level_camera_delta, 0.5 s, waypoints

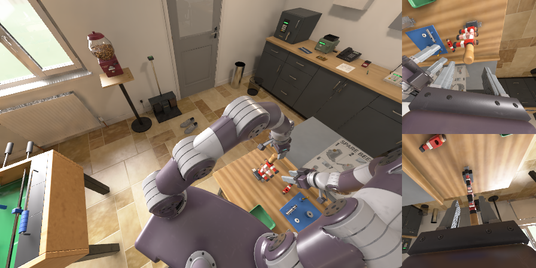R 454 715 259, -26 86 43, -87 -1 -50, 46. L 384 618 354, 34 94 5, -16 1 99, 64. Base. Camera 959, 0 80 60, 100 0 0

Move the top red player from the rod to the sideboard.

R500500500 L516570497501499499490 B500500500
